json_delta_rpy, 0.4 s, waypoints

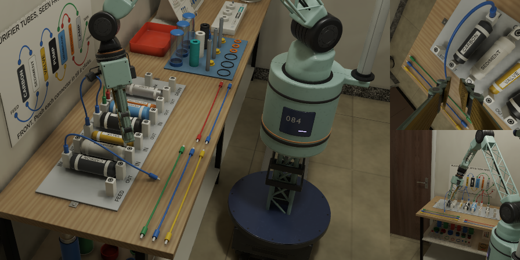R 614 -512 144, 24 27 -93, -80 -50 -34, 24. Base. Camera 1765 -29 1075, -79 -18 -59, -26 96 5

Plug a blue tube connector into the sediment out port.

{"arm": {"position": {"x": 31.3, "y": 67.4, "z": -31.8}, "rotation": {"roll": -0.3, "pitch": 22.2, "yaw": -16.3}}}
